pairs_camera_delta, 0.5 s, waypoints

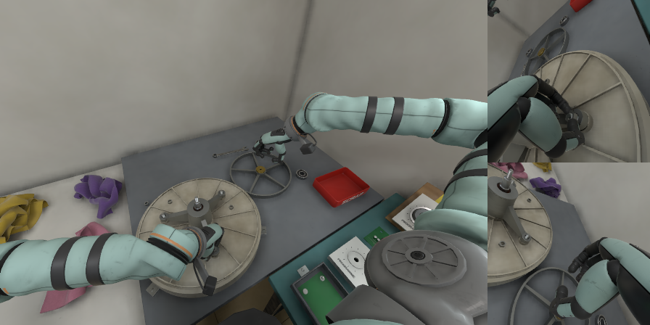R 71 -7 556, -5 73 68, -90 -32 29, 13, tips 14 22 91, 14 57 91, 5 37 62. L -76 221 483, -5 74 67, -44 58 -68, 2, tips 14 -27 90, 15 -48 91, 6 -36 56. Base. Head -30 38. Camera 560, 4 -73 -68

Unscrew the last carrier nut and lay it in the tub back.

R: position x=+1 y=+0 z=+0 grip=+1 thumb thumb_x=+0 thumb_y=+0 thumb_z=+0 index index_x=+0 index_y=+0 index_z=+0 middle middle_x=+0 middle_y=+0 middle_z=+0 | L: position x=+1 y=+1 z=-1 rotation rx=+1.3 ry=-12.8 rz=-12.1 grip=+5 thumb thumb_x=+0 thumb_y=+5 thumb_z=+0 index index_x=+0 index_y=-3 index_z=+0 middle middle_x=+0 middle_y=+0 middle_z=+2 | base forward=+0 left=+0 turn_left=+0.0 | head pan=-0.1 tilt=+0.0
